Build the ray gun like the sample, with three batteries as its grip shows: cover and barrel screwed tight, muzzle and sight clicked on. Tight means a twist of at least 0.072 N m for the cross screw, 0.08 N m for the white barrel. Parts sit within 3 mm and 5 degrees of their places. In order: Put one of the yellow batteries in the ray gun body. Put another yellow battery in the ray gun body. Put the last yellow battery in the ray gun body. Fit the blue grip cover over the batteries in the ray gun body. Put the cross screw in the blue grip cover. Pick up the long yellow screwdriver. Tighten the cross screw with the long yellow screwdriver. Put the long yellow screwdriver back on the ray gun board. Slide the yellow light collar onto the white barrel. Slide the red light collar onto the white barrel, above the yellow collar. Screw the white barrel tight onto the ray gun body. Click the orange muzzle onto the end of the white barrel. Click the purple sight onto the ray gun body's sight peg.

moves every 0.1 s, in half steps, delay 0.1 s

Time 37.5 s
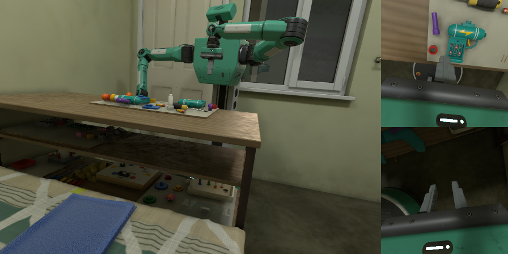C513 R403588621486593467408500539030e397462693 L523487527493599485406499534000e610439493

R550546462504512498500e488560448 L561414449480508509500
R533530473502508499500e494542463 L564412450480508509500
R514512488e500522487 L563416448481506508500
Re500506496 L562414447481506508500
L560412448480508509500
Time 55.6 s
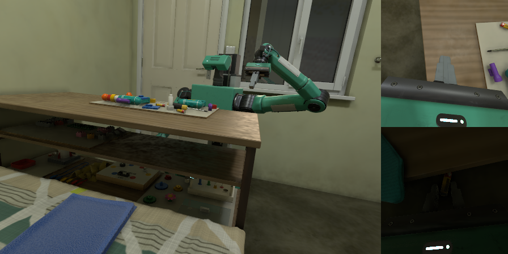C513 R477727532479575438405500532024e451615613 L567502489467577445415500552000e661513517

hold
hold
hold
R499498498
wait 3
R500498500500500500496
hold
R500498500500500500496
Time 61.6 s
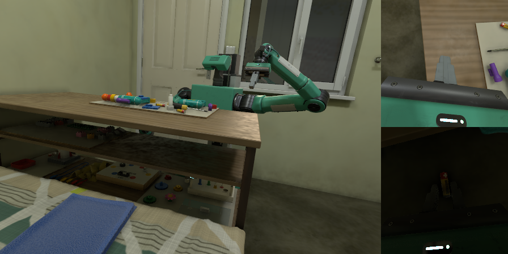C513 R445727560487592463405500532024e422596617 L567502489467577445414500552000e661513517

R498500496533500489500e516468433
R498502496531500490500e523474436
R500500496531500490500e526482443
R500500496528502489500e523498467
R501500497525502491500e519512492
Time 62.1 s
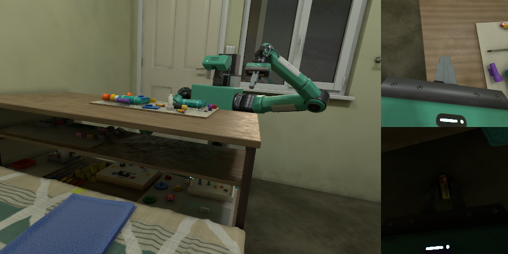C513 R444727558496599490405499532024e427591603 L567502489467577445414500552000e661513517

R501500502517500493500
hold
R501498502
hold
hold
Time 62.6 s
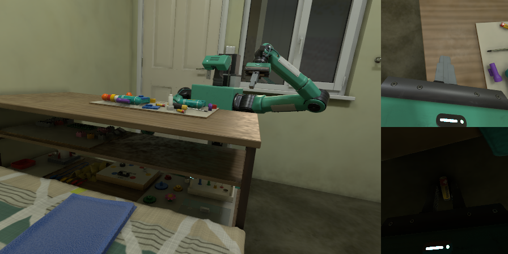C513 R444727558500600500405500532024e428592603 L567502489467577445415500552000e661513517

R499502503
R501508506500500500496e504514512
R501508506e505516513
hold
R500498500500500500496
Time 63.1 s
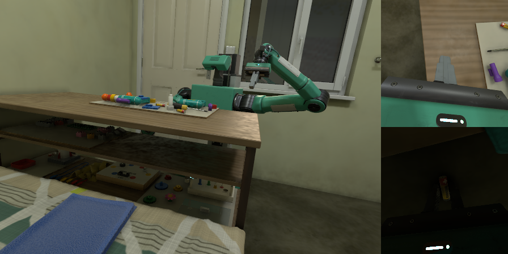C513 R444729559500600500405500532020e428594605 L567502489467577445415500552000e661513517

hold
R500498500500500500496
hold
R500498500500500500496
hold
hold
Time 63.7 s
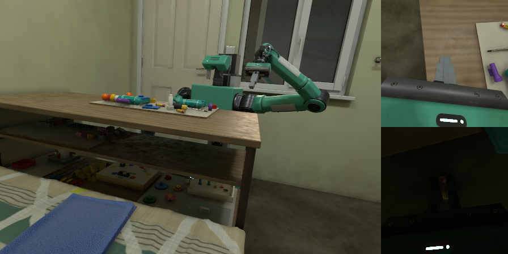C513 R444729559500600500405500532013e428594605 L567502489467577445415500552000e661513517

hold
R501488506
R503474514e471488522
R501460522e457476530
R496452531e449472536
R483450545e442472558
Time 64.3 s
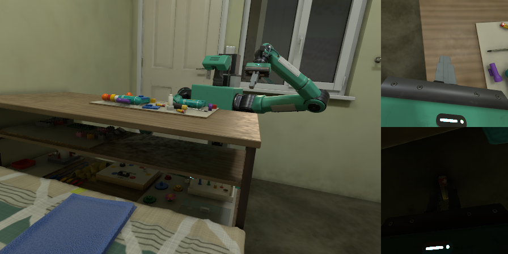C513 R444723563500600500405500532013e420589610 L567502489467577445415500552000e661513517

R468452564e438468567
R457452577e437458570
R455452578e441452568
R453450582e445450572
R455448581e451448574
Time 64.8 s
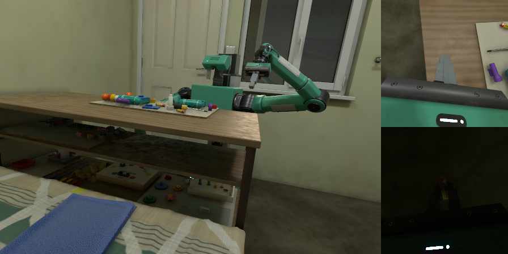C513 R435709581500600500405500532013e404578629 L567502489467577445415500552000e661513517

R454442576e453444574
R457436573e459442576
R460428566e466446593
R463420563e473446598
R466414552
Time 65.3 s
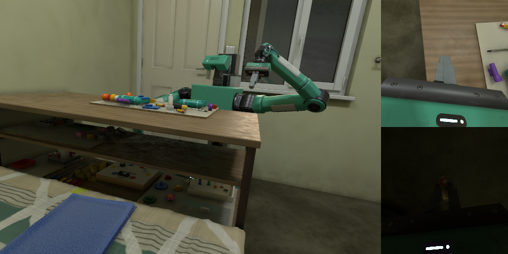C513 R424692600500600500405500532013e394563652 L567502489467577445415500552000e661513517

R471408543
R476402535
R480400531
R480398526500498500500
R482400525
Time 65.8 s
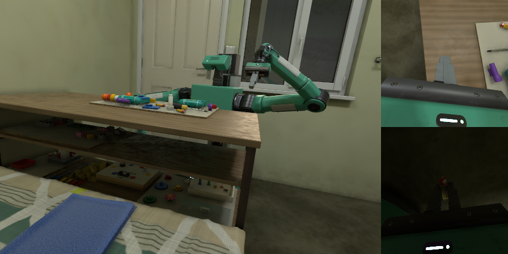C513 R417667610500600500405500532013e392547675 L567502489467577445414500552000e661513517

R482398525
R482398525
R480398526
R479398525
R481398524
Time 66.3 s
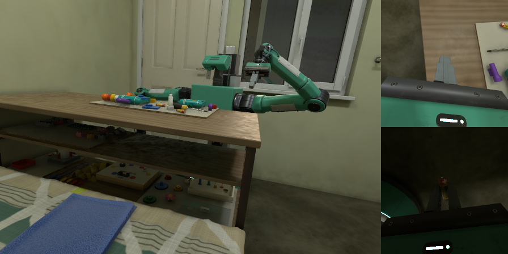C513 R412640617500600499405500531013e398537697 L567502489467577445415500552000e661513517

R482398525
R482398525502498499500
R482398525e538496559
R481402524e536504551
R483406523e531508542
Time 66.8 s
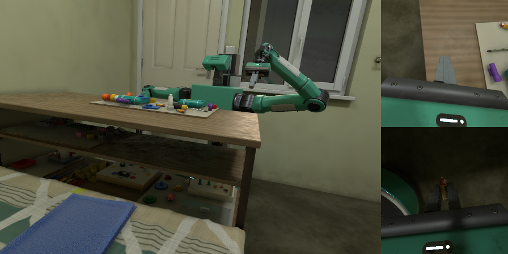C513 R408614623500600500404500530013e408534714 L567502489467577445415500552000e661514516

R487422518
R490448512
R493472508
hold
hold
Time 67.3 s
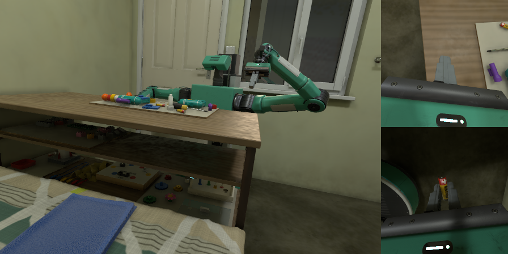C513 R405599627500600500404500529013e412535719 L567502489467577445415500552000e661513517

hold
R500498500
R500492500e499496498 L501494502e500494500
R500484500e499488498 L501486502e500486500
R500478500e500478500 L501476502e500478500
R503470501e500470500 L503470501e500470500
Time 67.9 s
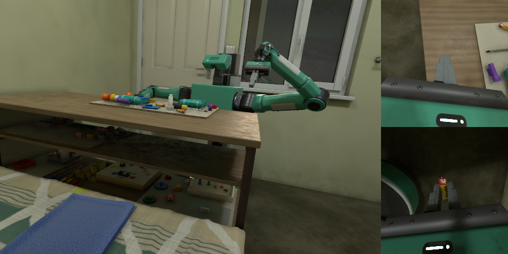C513 R405596627500600500404500530013e412532719 L567500489467577445415500552000e661510517

R503462501e500462500 L503462501e500464500
R500454500e500458500 L501454502e497458499
R501452502e500464500 L501452502e494458497
R500450500e500462500 L501450502e495456496
R501452502e500456500 L503452501e499456498
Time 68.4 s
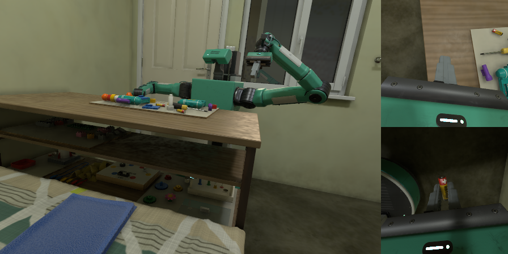C513 R405585627500600500404500530013e412523719 L567488489467577445415500552000e660500516

R501452502e499452498 L503452501e500454500
R503454501e499454498 L501456502e500456500
R502456499e499456498 L501456502e500458500
R500458500e499458498 L501458502e500460500
R501460502e500462500 L503460501e500462500
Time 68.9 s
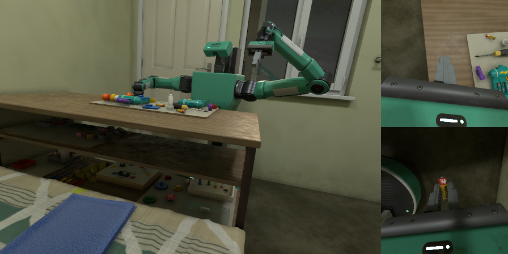C513 R405573627500600500404500530013e412511719 L567476489467577445415500552000e660488516

R501460502e500462500 L501462502e500462500
R500460500e500462500 L501462502e500462500
R500462500e499462498 L501460502e499462498
R500460500e499458498 L503460501e500460500
R501456502e500456500 L503456501e500458500
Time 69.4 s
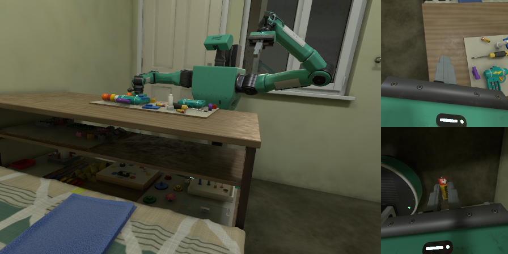C513 R405563627500600500404500530013e412500719 L567466489467577445415500552000e660478516

R503456501e500458500 L503456501e500458500
R503454501e500456500 L501454502e499456498
R501454502e500454500 L501454502e499456498
R501452502e500452500 L501452502e500454500
R501456502e499456498 L501456502e500456500
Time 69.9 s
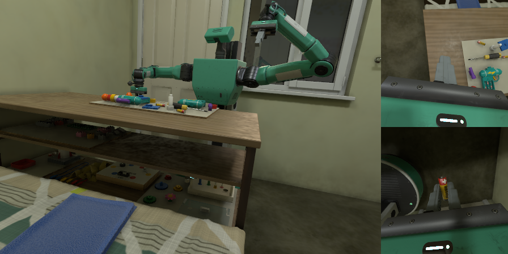C513 R405551627500600500404500530013e412488719 L567454489467577445415500552000e660466516

R501456502e499458498 L502458504e500458500
R500456500e499456498 L503456501e500458500
R500456500e499458498 L503456501e500458500
R503456501e499458498 L501456502e500458500
R503462501e500460500 L501462502e500462500
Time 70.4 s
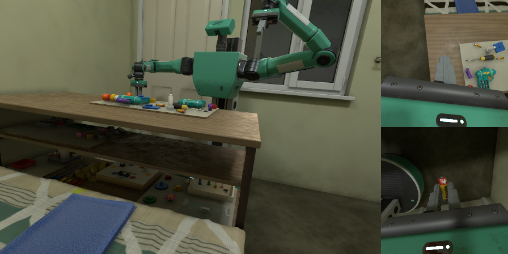C513 R405539627500600500404500530013e412477719 L567443489467577445415500552000e660455516

R501460502e500460500 L503460501e499462498
R500456500e499458498 L503458501e500458500
R501454502e499456498 L501456502e500456500
R501456502e499458498 L502456504e500458500
R501458502e500458500 L501458502e499460498
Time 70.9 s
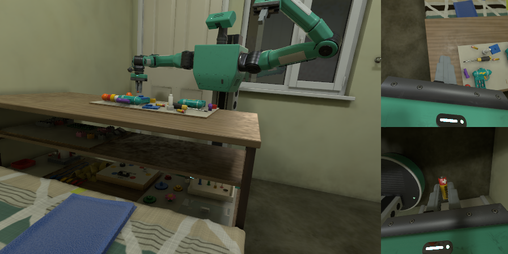C513 R405529627500600500404500530013e412466719 L567432489467577445415500552000e660444516

R503462501e499456498 L501462502e502460499
R503468501e499456498 L501468502e504462503
R501476502e499470498 L504476503e504474503
R501486502e499486498 L503486501e503488501
hold
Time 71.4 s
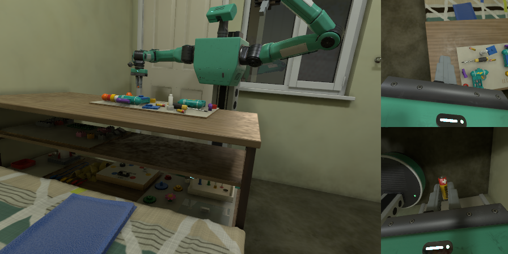C513 R405522627500600500404500530013e412457719 L567425489467577445415500552000e661436517

hold
hold
hold
R510488488 L496514497503506496530
R519478472 L491534491504514491500
R533466451 L486556482509522486500
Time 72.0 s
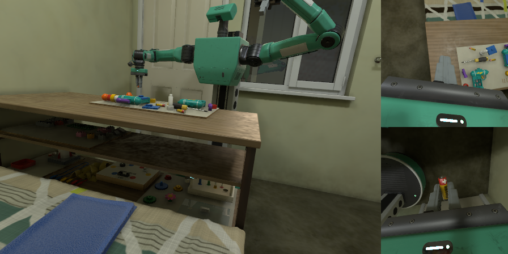C513 R406520625500600500404500530013e410457716 L566427488467578447416501555019e661437516

R543458436500498500500 L483568480509526484500
R555456428 L482576478511530483500
R563458426 L479576477510530481500
R569464425 L480576479510530481500
R573474428 L480574479510530481500
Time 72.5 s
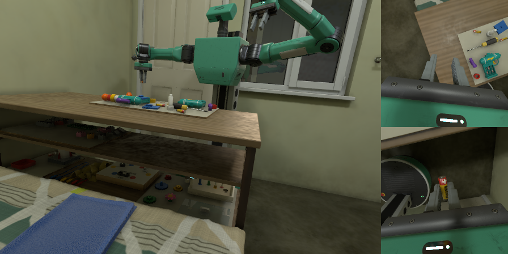C513 R419510607500600500404499529013e397454695 L560446482469587463433508574030e659442513

R579484431e463478388 L482576478510530481500e482510483
R583494434497500499500e470476384 L483574477511530483500e480506483
R587500438 L483574480511530483500
R589506441 L483574480510530481500
R589508441 L482574478510530481500
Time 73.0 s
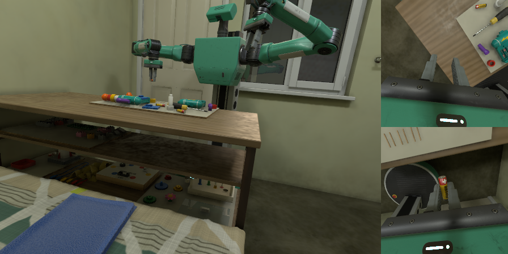C513 R440508589499600500404500529013e389449664 L555467476477595480458509590030e652445508

R589508441e500488368 L481574476510530481500
R589506441500498500500 L481574476509530482500
R589506441 L483574477509530482500
R589508441 L484572479510528481500
R589508441 L484568479511528483500e450508474
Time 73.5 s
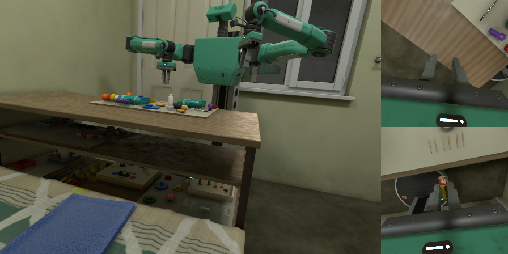C513 R463511573499600500404499528013e393448628 L550488469491599494486505599030e641449501

R587506442e545498381 L486554482509524486500e457508480
R587506442e550496390 L490536490504516491500
R589508441 L494518497502508495500
R585510443 L500504500
R581512448
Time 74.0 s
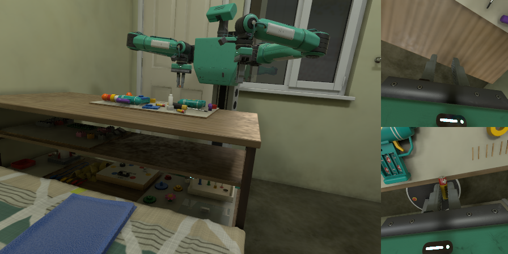C513 R486513557499600501404499528013e408448597 L547499465500600501502499600030e634451498

R576514451
R570514452
R568518453e558510440
R558526460497498499500
R547532468
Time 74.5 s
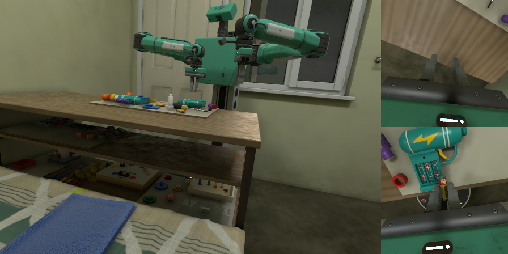C513 R506518543499600500404499528013e424451579 L547499465500600500502500600030e634451498

R527536483
R509534495
R498520501
hold
hold
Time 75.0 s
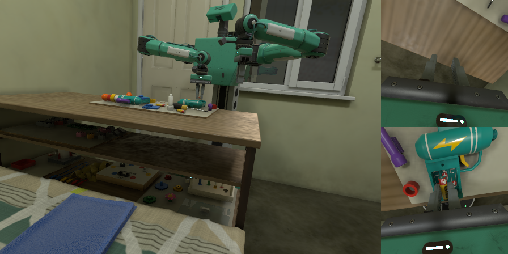C513 R511526539499600500404500527013e427456576 L547499465500600500502500600030e634451498

hold
hold
hold
R498498505 L496496502
hold
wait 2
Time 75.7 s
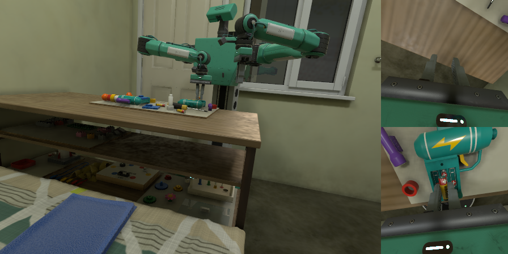C513 R511526540499600500404500527013e427456576 L547499465500600500502500600030e634451498

hold
R498502501500502500500
R497508499
R497510499
R497510499
R498508501
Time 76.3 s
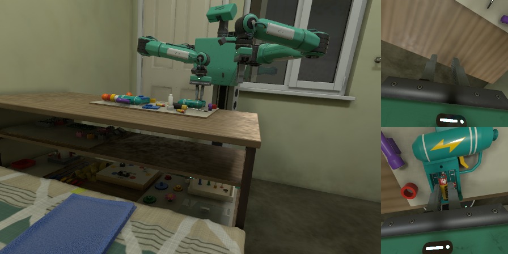C513 R510528539499600500404499528013e427457576 L547499465500600500502500600030e634451498

R499508503
R499508503
R499510503
R499510503
R499498503
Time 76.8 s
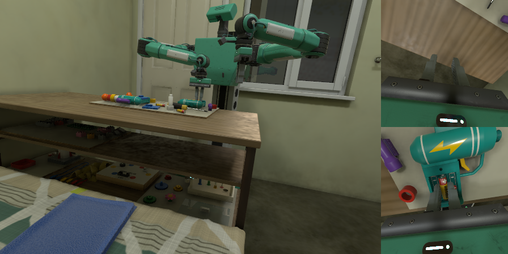C513 R510531539499600500404500528013e427459576 L547499465500600500502500600030e634451498

hold
hold
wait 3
R499498503500500500510
R499498503500502500506
hold
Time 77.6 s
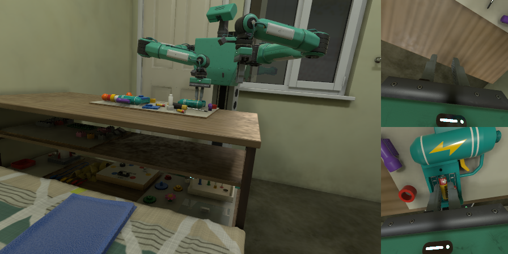C513 R510530539499600500404499528020e427458576 L547499465500600500502500600030e634451498

R499496503
R499492503
R501488502
R501486502
R500488504
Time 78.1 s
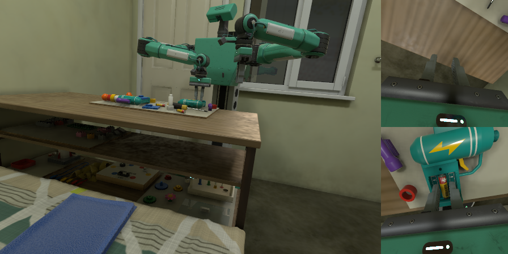C513 R510528539499600500404499529019e427458576 L547499465500600500502500600030e634451498

R500488504
hold
hold
R499498503500500500496
hold
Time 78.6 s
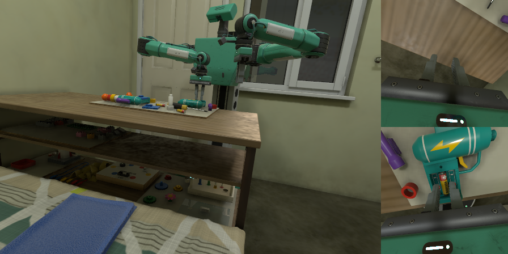C513 R510527539499600500404499529019e427457576 L547499465500600500502500600030e634451498

R499498503499500498496
hold
R499498503500500500497
hold
hold
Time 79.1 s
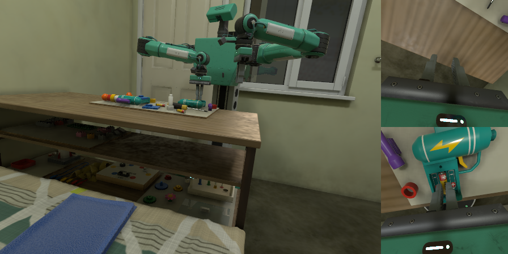C513 R510527539500600500404500529007e427457577 L547499465500600500502500600030e634451498

R498502501
R498506501
R499510503
R501508502
R501510502
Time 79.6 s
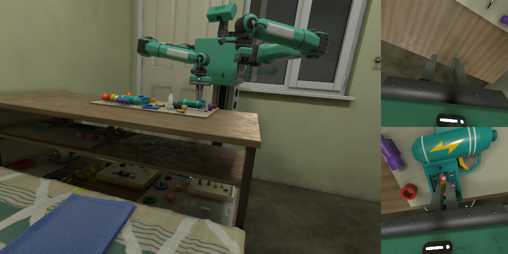C513 R510528539500600500404500529007e427458577 L547499465500600500502500600030e634451498

R499512503
R499514503
R499514503
R499516503
R499520503
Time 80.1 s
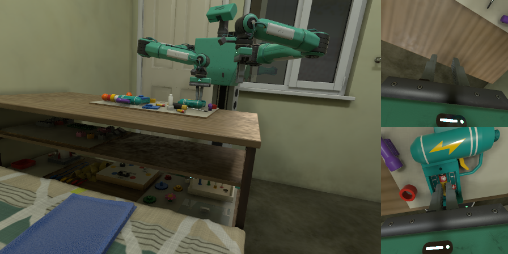C513 R510529539500600500404500529007e427459576 L547498465500600500502500600030e634451498

hold
R499500503
hold
hold
hold
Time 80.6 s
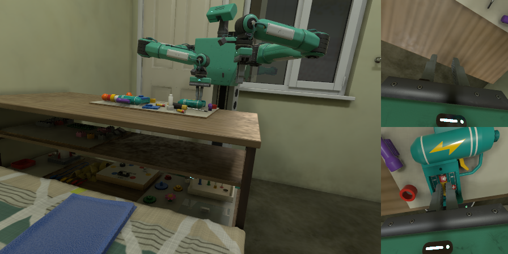C513 R510529539500600500404500529007e427459576 L547499465500600500502500600030e634451498

hold
hold
R496484502500504500500
R486470496500512500523
R461466482500536500500
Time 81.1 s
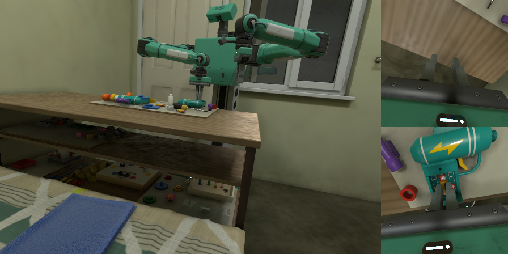C513 R509526538500600500405500533021e426457577 L547499465500600500502500600030e634451498

R434474469499560498500
R417484458499574498500e461494534
R410492455500580500500e465494532
R409494453500582500500e470498529
R409496453498582501500e474502527
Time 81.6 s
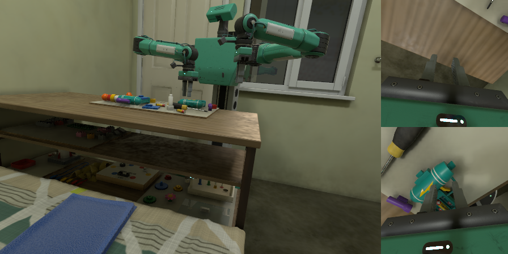C513 R488522527500600500445500584030e417455586 L547499465500600500502500600030e634451498

R409496453498582501500e478500523
R410498455498582501500
R417502458500576500500
R424508463500568500500
R446516474498548501500
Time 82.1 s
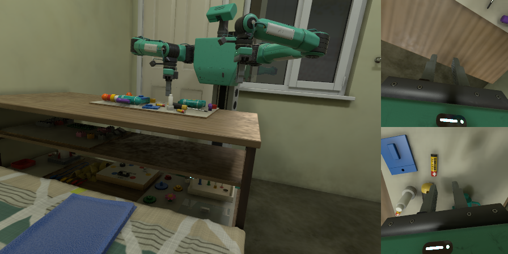C513 R465523515500600501514499599030e412457591 L547499465500600500502500600030e634451498

R473520487498526501500
R489514497
hold
hold
hold
hold
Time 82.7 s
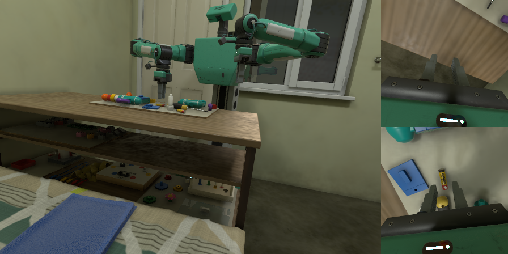C513 R462526513500600500525500597030e412458591 L547499465500600500502500600030e634451498

R498510501
R498524501499502498500e502510499
R498534501
R498534501
R498534501
R498526501498500501496
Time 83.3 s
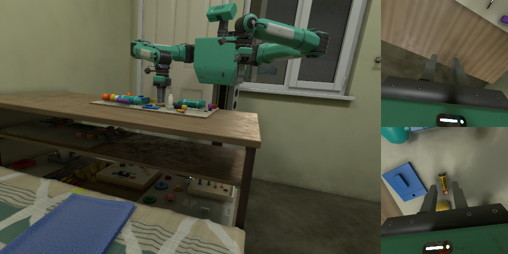C513 R461534513500600500526500597030e413462591 L547499465500600500502500600030e634450498

R499512503
R499502503500500500496
R499498503500500500500
R501498502500500500496
hold
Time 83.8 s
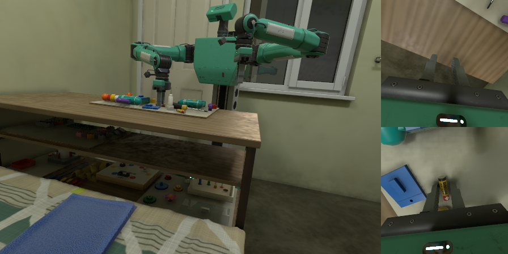C513 R461537513500600500526500597018e413463591 L547499465500600500502500600030e634450498

R499498503500500500496
R499498503
R499498503500500500496
hold
R501496502498500501496
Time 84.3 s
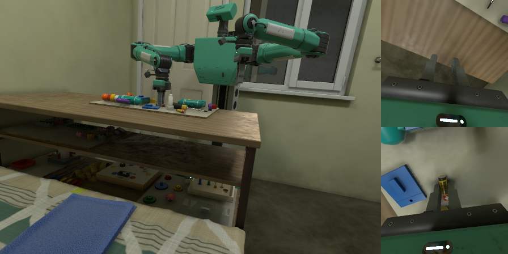C513 R461536513500600500526500597013e413463591 L547499465500600500502500600030e634450498

R501482502
R505464504500496500500
R520446512500482500500
R542440523500464500500e503468494
R568452534500444500500e508470489
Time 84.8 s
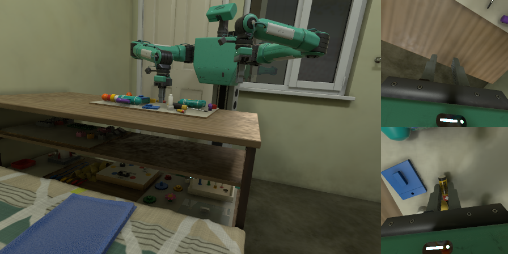C513 R464528514500600499517501599013e413458591 L547499465500600500502500600030e634450498

R585470541502430499500e517482480
R592482546502422499500
R595484547500420500500
R596486549500418500500
R595484547500420500500e536494465
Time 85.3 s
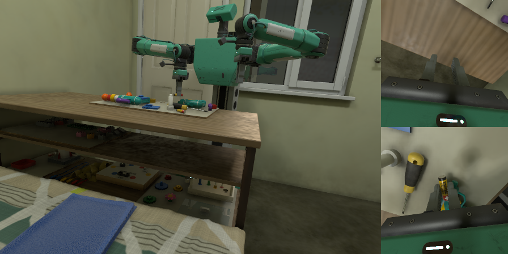C513 R487522525500600499452501588013e418455584 L547499465500600500502500600030e634451498

R595484547500420500500e543490461
R591490544500424500500e545496460
R582508540500432500500e544510463
R564526532500446500500e539516470
R539536522502466499500
